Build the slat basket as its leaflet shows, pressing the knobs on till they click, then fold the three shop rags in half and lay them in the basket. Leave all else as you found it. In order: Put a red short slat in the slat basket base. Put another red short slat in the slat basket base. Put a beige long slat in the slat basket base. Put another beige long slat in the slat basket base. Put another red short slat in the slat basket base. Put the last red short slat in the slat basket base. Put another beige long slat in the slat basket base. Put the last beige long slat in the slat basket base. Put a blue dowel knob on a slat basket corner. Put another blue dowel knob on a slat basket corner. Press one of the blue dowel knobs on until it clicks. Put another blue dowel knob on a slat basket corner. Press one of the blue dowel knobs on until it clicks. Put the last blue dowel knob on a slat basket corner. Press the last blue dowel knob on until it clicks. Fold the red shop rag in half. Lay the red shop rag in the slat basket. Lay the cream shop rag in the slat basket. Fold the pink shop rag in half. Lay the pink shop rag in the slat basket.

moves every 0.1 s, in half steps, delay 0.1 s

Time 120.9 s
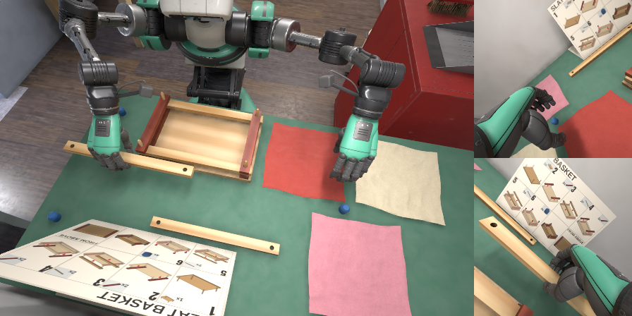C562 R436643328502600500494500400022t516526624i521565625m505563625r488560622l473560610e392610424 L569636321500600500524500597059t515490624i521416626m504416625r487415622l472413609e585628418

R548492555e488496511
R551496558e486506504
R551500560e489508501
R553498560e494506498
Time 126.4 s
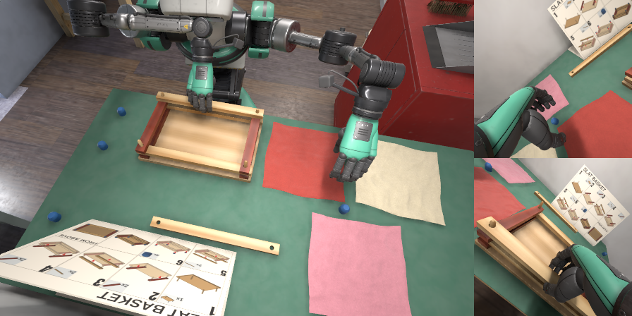C562 R485655384501600500492500400024t515525625i521564626m504563626r487560622l473560610e401608420 L569636321500600500524500597059t515490624i521416626m504416625r487415622l472413609e585628418

Rt500499499i500502499m500503499r500503499l500503500
Rt500498500i500503500m500503500r500503500l500504500
Rt500493499i500508500m500509500r500512500l500510500
Rt500495500i500506500l500511500
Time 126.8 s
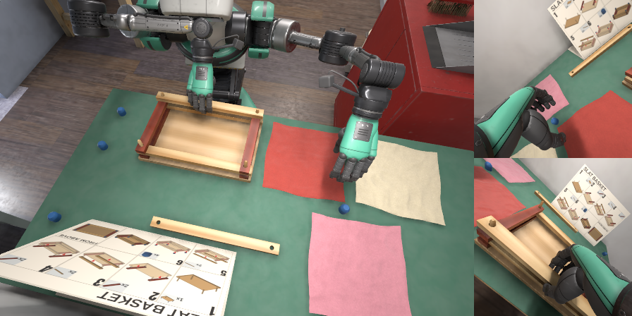C562 R485656384501600500492500400029t515523624i521567625m504566625r487564622l473563610e401608420 L569636321500600500524500597059t515490624i521416626m504416625r487415622l472413609e585628418

Rt500498500i500504500l500510500
Rt500501500l500506500
Rt500502500i500501500
hold
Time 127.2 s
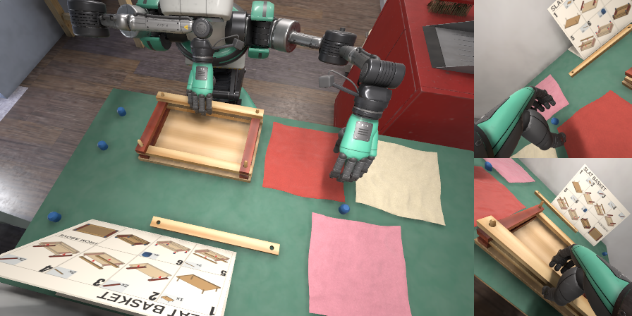C562 R485656384501600500492500400040t515518624i521573625m504573625r487574622l473575610e401608420 L569636321500600500524500597059t515490624i521416626m504416625r487415622l472413609e585628418

hold
R500494500
R500488500
R499478502
R499468502t500499500m500501500r501501500 Lt500502500i500499500m500499500r500499500l500499500
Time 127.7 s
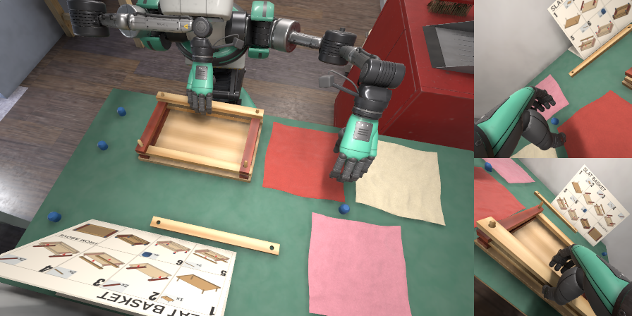C562 R485655384501600500492500400039t515520624i521574625m504574625r487574622l473576610e401608420 L569636321500600500524500597059t515490624i521416626m504416625r487415622l472413609e585628418

R498458501 L498500499
R493454502500498500500t500498500i500502500m500502500r500502500l500502499e493484515 L494500498t500503500i500497500m500498500r500498500l500498500
R479460502500496500500 L485502495t500503500i500497500m500497500r500497500
R465468504500494500500t500498500i500502500m500502500r500502500l500503500 L473504494l501499500
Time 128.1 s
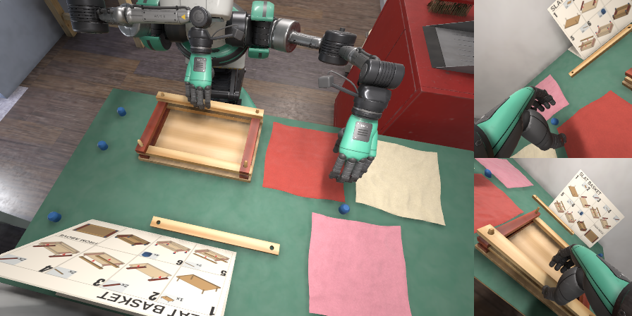C562 R484647385501600500493500400041t515519624i521574625m504575625r488575622l473577609e401606422 L569637321500600500524500597062t515492624i521415626m504415625r487414622l472411609e585628418

R448480505500490500500 L457508489t500504500i500496500m500496500r500496500l501497499
R436488505500488500500t500498500i500502500m500502500r500502500l500502500 L445510483t500502500i500497500l500498499
R425494506502486499500 L433512479t500505500i500495500m500495500r500495500l500496498
R418498508502486501500t500498500i500502500m500502500r500502500l500502500e421530539 L427514478t500503500i500498500m500497500r500497500l500498499
